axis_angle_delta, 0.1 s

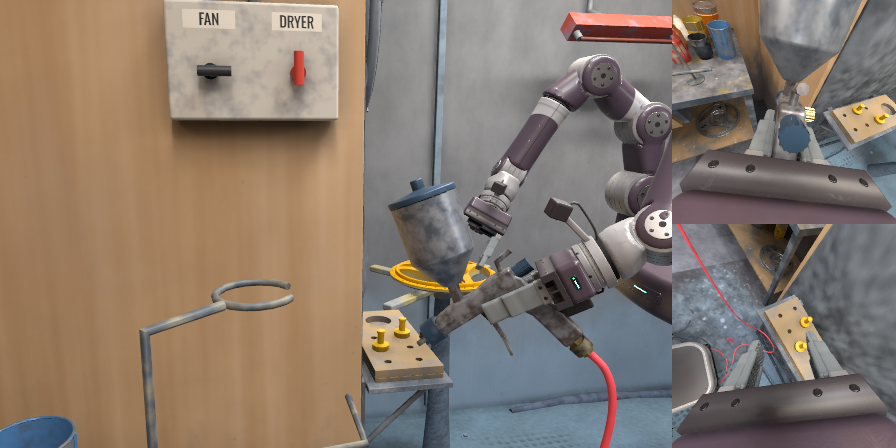R 459 -9 201, 46 50 -73, 88 -12 46, 60. L 480 396 228, 85 -15 -51, -20 -98 -5, 27. Base. Camera 627 1086 473, 10 -98 -19, -99 -10 0

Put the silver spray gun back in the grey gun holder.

right position: 0.0 0.0 0.0
left position: 2.9 4.4 1.3; rotation: -0.05 -0.68 0.73 9.6; gripper: 0.0
base: 0.0 0.0 0.0
